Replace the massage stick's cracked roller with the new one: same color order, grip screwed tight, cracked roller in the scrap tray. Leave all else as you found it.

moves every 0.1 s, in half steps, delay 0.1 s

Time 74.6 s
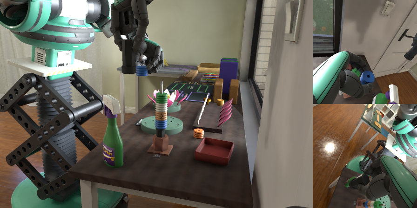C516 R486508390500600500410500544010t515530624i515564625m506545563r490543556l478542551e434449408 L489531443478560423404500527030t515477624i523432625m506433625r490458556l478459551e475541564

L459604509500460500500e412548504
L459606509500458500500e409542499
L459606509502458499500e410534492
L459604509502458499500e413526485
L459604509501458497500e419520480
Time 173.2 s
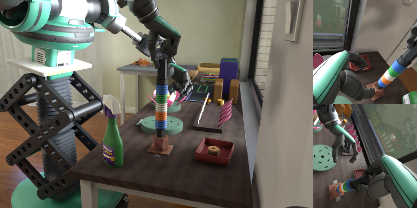C516 R506523436500600501593500538008t516531624i518563625m507545563r490541557l478542551e409455392 L515549462470560426407500538055t515488624i524419625m506418626r490460566l479461560e488520590

R499496503499578498500t504528489i503472488r499501499e507484508
R500496504499580498500t509537482i495465480r500502499e519512501
R501494502499594498500t515539479i497462476
R503496501497608499500t515540479i505463479
R503496501497616499500t513536483i505467484
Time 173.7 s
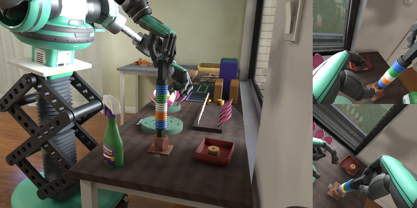C516 R505524436499600501592501461008t514531624i516563625m507545563r490543556l478542551e417453395 L515549462470561426407500538055t515488624i524419625m506418626r490460566l479461560e488520590

R501496502497618499500t509531486i504471487
R501496502497618499500t505528488i504474488e592480567
R501496502497616499500t503525490i504476490
R501498502498616501500t502523492i501477491e579492574
R501498502498614501500t504529488i501470486
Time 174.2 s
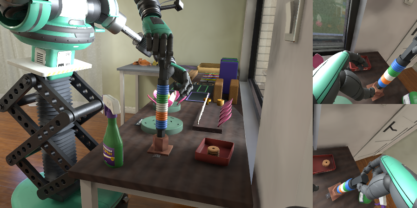C516 R505523436500600501514501401008t518531624i517564626m507545563r490543556l478542551e438450410 L515549462470561426407500538055t515488624i524419625m506418626r490460566l479461560e488520590

R500498500498596501500t504532486i504468485e554510554
R498498501498574501500t503531487i506470487
R500496500498542501500t502530487i506471487
R500496500t501529487
hold
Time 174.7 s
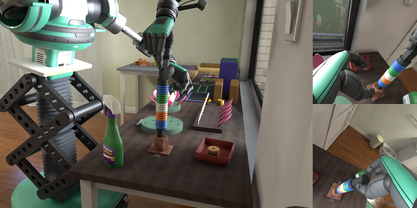C516 R505523436500600500461500408008t520532624i515564625m507545563r490543556l478542551e447453419 L515549462470560426407500538055t515488624i524419625m506418626r490460566l479461560e488520590

hold
hold
Rt500528488
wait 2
Rt500515495i503484495
R498496501500498500500t501500500i500499500
Rt500499500i500501500
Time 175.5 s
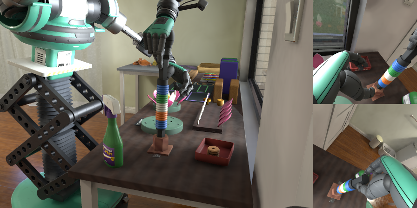C516 R505523436500600500461500408009t520531624i515564626m507545563r490543556l478542551e446453418 L515549462470560426407500538055t515488624i524419625m506418626r490460566l479461560e488520590

R498496501500494500500t500499500i500501500
R500498500500484500500t500499500i500502500
R500498500500470500500t500498500i500502500
R500498500500452500500t498494500i500505500m500499504r500499504l500499503
R498498501500432500500t497495500m500499506e465480472
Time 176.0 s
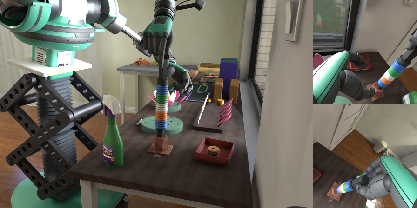C516 R506523436500600500481500402015t520527624i515569626m507545563r490543557l478542551e444451416 L515549462470560426407500538055t515488624i524419625m506418626r490460566l479461560e488520590

R498500501500412500500t496496500i500502500m500500506r500498507l501498506
R500498500500398500500m500500506l500499503
R500500500500390500500m500500505r500501503l500500503e426496439
R500498500500388500500t499500500m500499504r500500502l500500502
R498498501500388500500m500500502r500500502
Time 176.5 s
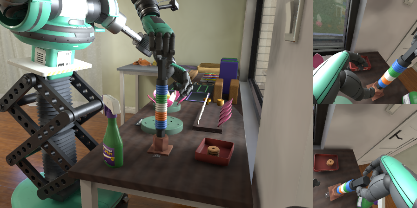C516 R506523436500600500564500423019t516523624i515571626m507544573r490542564l478540557e428449403 L515549462470560426407500538055t515488624i524419625m506418626r490460566l479461560e488520590

R497498499500390500500m500500502e413528441
R499500498500394500500r500499501l501500501
R499500498501398502500r500499501
R499502498501404502500e455532473
R501500497503412501500l500499501
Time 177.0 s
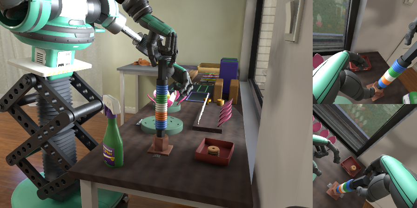C516 R505523437499600499600501506019t515523624i515571626m507543574r490540566l479540559e411457392 L515549462470560426407500538055t515488624i524419625m506418626r490460566l479461560e488520590

R502500499503416501500e488542484
R502500499503414501500e504566484 Le500498500
R501500497501412502500e519578489
R498502497501406502500
R499502498501396502500
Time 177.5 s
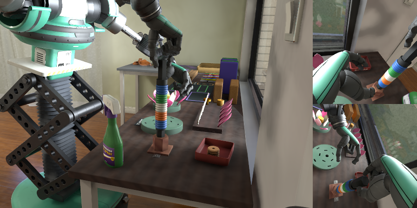C516 R505523436499600499568501573019t515523624i515571626m507543574r490540566l479539560e413471389 L515549462470561426407500538055t515488624i524419625m506418626r490460566l479461560e488520590

R501500502501388502500
R501500502501386502500e587516540
R500500500501386502500
R500500500500388500500
R500502500500400500500e580494560
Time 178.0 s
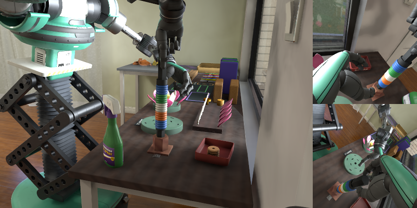C516 R506523436500600501476500597019t515523624i515571626m507543574r490540566l479539560e434476399 L515549462470561426407500538055t515488624i524419625m506418626r490460566l479461560e488520590

R500500500498420501500
R500498500498448501500
R500500500498476501500
hold
hold
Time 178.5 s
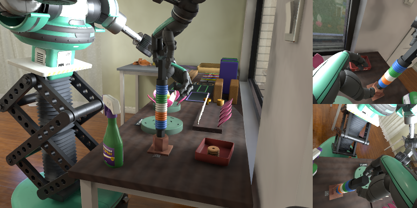C516 R506523436500600501440500580019t515523624i515571626m507543574r490540566l479539560e443475407 L515549462470560426407500538055t515488624i524419625m506418626r490460566l479461560e488520590

hold
hold
hold
R500502500
hold
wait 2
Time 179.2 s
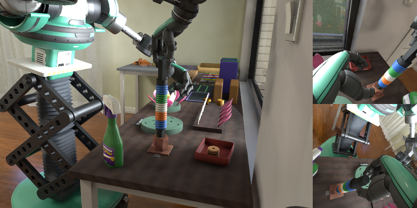C516 R506523436500600500440500580019t515523624i515571626m507543574r490540566l479539560e443475407 L515549462470560426407500538055t515488624i524419625m506418626r490460566l479461560e488520590

R498498501500508500500t500503500i500495500
R498498501500516500500t500509500i501489500
R499500498500518500500t500504500i501494499
R500500500500514500500t501518495i502481494m500500498r500500498l500500498
Rt504533486i506468484m500500497r500500497l501500497
R500500500500504500500t506543478i509460477m500500497
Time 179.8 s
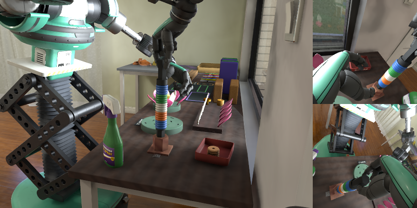C516 R506523436500600500449500586009t515530624i515563625m507544573r490540565l478539559e441476405 L515549462470560426407500538055t515488624i524419625m506418626r490460566l479461560e488520590

R498498501500512500500i509460477m500500497r500500497l501501497e492490493
R498498501500528500500m500500497r500500497
R498498501499548498500i509459476m500500497l500500498
R497498499499568498500m500500497r500500497l500500498
R497498499499588498500e427494449
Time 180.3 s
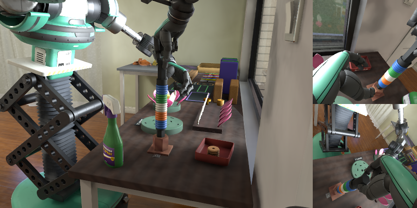C516 R506523436500600500472500596007t515531624i515563625m507544569r490540561l479540555e434475399 L515549462470560426407500538055t515488624i524419625m506418626r490460566l479461560e488520590

R500498500499602498500m500500497r500501497l500501498
R498498501501608497500e410482455
R498498501501610497500m500500497l500501498
R498498501501604497500m500500497r499501499
R499496503501598497500e446468487
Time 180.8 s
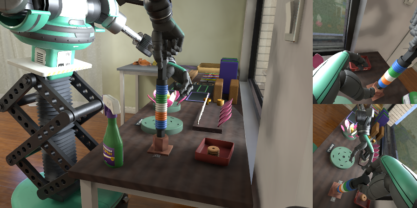C516 R506524436499600500558501581007t515531624i515563625m507544565r490541557l478541552e414471389 L515549462470560426407500538055t515488624i524419625m506418626r490460566l479461560e488520590

R501496502499592498500m500501499r500501499l500501499
R501496502499590498500
R500496500498588497500
R500496500498586497500r500502499e510468510
R501494502499578498500
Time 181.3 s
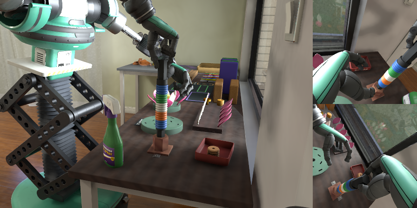C516 R505524436500600500599500515008t515531624i515563625m507545563r490542556l478542551e410463390 L515549462470560426407500538055t515488624i524419625m506418626r490460566l479461560e488520590

R503494501499564498500
R502494499499548498500
R502494499497528499500
hold
hold
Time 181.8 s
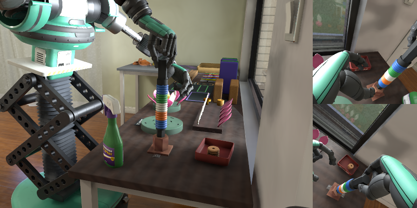C516 R505524436500600500596500472008t515531624i515563625m507545563r490543556l478542551e415460392 L515549462470560426407500538055t515488624i524419625m506418626r490460566l479461560e488520590

R500494500500504500500
R498494501500534500500e521482513
R499494503500564500500
R499496503499576498500
R501496502499570498500e558484536
